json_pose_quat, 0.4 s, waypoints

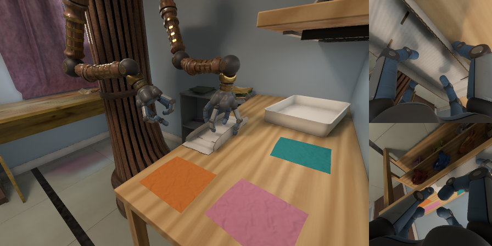R 472 -178 881, 54 17 -82, 78 25 57, 15, tips 0 0 179, 34 0 132, 0 35 132, -34 0 132. L 625 33 832, -12 0 -99, 99 4 -12, 132, tips 0 83 182, 53 0 178, 0 -69 180, -52 0 178. Base. Camera 1010 -642 1178, -62 68 -40, 75 66 -4
{"right": {"position": [0.472, -0.178, 0.881], "rotation": [0.176, 0.563, 0.771, 0.241], "gripper": 0.015, "thumb": [0.000, 0.000, 0.179], "index": [0.034, 0.000, 0.132], "middle": [0.000, 0.035, 0.132], "ring": [-0.034, 0.000, 0.132]}, "left": {"position": [0.625, 0.033, 0.832], "rotation": [0.044, -0.690, -0.721, 0.044], "gripper": 0.132, "thumb": [0.000, 0.083, 0.182], "index": [0.053, 0.000, 0.178], "middle": [0.000, -0.069, 0.180], "ring": [-0.052, 0.000, 0.178]}, "base": [0.000, 0.000, 0.000]}

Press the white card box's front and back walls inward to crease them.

{"right": {"thumb": [0.000, -0.001, 0.179]}, "left": {"position": [0.630, 0.034, 0.833], "rotation": [0.049, -0.687, -0.723, 0.053], "gripper": 0.113, "thumb": [0.000, 0.071, 0.179], "index": [0.059, 0.000, 0.178], "middle": [0.000, -0.062, 0.179], "ring": [-0.059, 0.000, 0.178]}}
